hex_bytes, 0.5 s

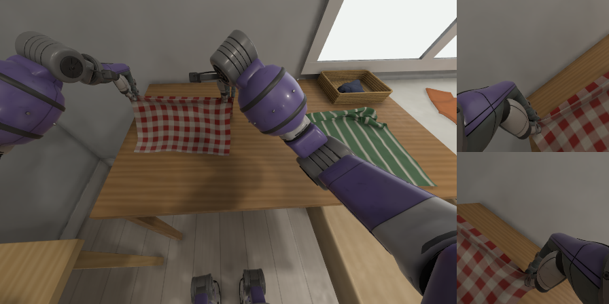R -11 301 450, 1 98 20, -8 -20 98, 0, tips 15 35 125, 21 48 125, 5 49 126, -12 47 122. L -316 301 458, 0 98 20, -3 20 -98, 0, tips 15 -36 125, 21 -49 125, 9 -51 126, -12 -47 122. Base. Head -6 54. Camera 1260, 0 81 59, 100 0 0

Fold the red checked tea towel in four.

7969455436D17D0876FF780080080080080080080080080080080080084961C561940824870FFF800800800800800800800800800800800800800800800800800
